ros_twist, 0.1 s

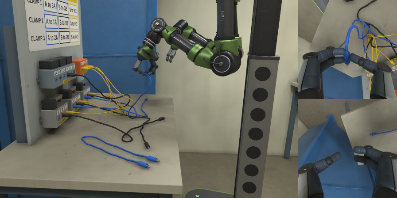R 400 -311 222, 34 2 -94, -3 100 2, 26, tips 0 -22 130, 12 21 130, -12 21 131. L 408 149 200, 11 -23 -97, 64 76 -11, 6, tips 0 11 127, 12 -13 130, -12 -12 130. Base. Camera 0 1348 405, 30 -92 -25, -95 -31 1

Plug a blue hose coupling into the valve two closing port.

right_twist: {linear: {x: 0.000, y: 0.000, z: 0.000}, angular: {x: 0.00, y: 0.00, z: 0.00}}
right_gripper: {position: 0.025}
right_thumb: {thumb_x: 0.000, thumb_y: 0.000, thumb_z: 0.000}
right_index: {index_x: 0.000, index_y: 0.000, index_z: 0.000}
right_middle: {middle_x: 0.000, middle_y: 0.000, middle_z: 0.000}
left_twist: {linear: {x: 0.028, y: 0.222, z: 0.075}, angular: {x: 0.00, y: 0.04, z: 0.68}}
left_gripper: {position: 0.000}
left_thumb: {thumb_x: 0.000, thumb_y: 0.000, thumb_z: 0.000}
left_index: {index_x: 0.000, index_y: 0.000, index_z: 0.000}
left_middle: {middle_x: 0.000, middle_y: 0.000, middle_z: 0.000}
cmd_vel: {linear: {x: 0.000, y: 0.000}, angular: {z: 0.00}}
